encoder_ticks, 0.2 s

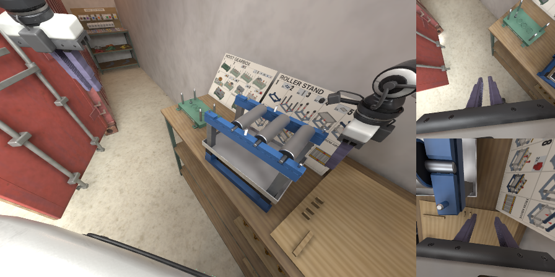R joints 110 45 -113 89 -82 86 -11, 518 -306 161, 2 -13 -99, 79 -61 10, 53. L joints 127 73 -96 98 -89 108 -141, 446 464 346, 26 15 -95, 31 -95 -7, 16. Torso joints 398. Base. Head 15 45. Camera 148 22 529, 68 19 -71, 27 -96 0
3299,2560,763,3055,1111,3027,1918,53,3498,2878,957,3157,1030,3277,446,16,398,0,0,2048,2224,2563

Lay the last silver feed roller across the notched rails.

3299,2560,763,3056,1111,3028,1917,53,3498,2878,957,3158,1030,3277,446,16,398,0,0,2047,2223,2563
